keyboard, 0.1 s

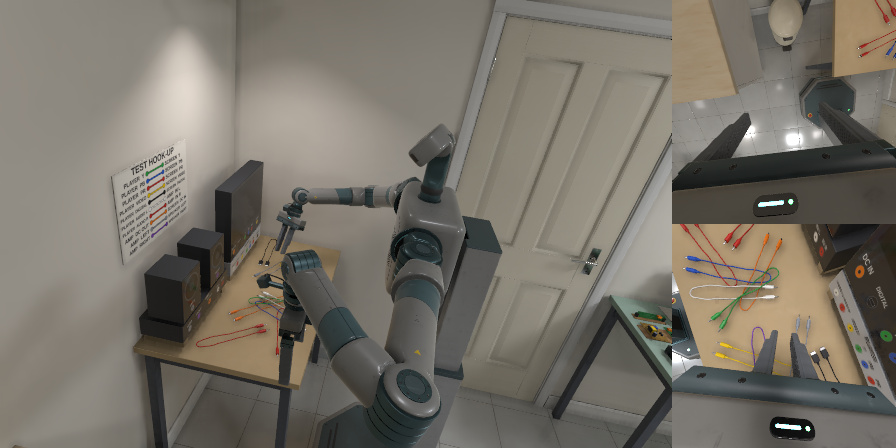R -123 969 1555, -24 91 -34, -80 1 60, 24. L -9 743 717, 0 100 0, 16 0 99, 128. Base. Camera 1918, 6 46 89, 99 -13 0

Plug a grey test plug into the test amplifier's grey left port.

R> a7 f18 w5 k1 j1
